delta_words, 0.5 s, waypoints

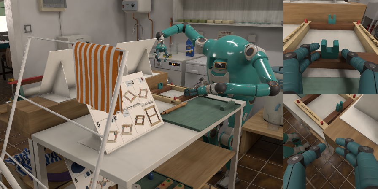R 166 384 2251, 6 75 -66, -100 0 -10, 20, tips 0 -19 145, 12 18 146, -12 18 146. L 314 525 1822, -73 29 62, 65 3 76, 46, tips 0 31 145, 12 -32 146, -12 -32 147. Base. Camera 577, 0 29 96, 100 0 0

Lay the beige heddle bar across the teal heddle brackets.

R right 0 tipaway 0t500500500i500500500m500500500 L left 2 up 45 near 5 tipnear 2 ccw 1 tipright 2 open 1t500501501i500500500m500500500 B500500500
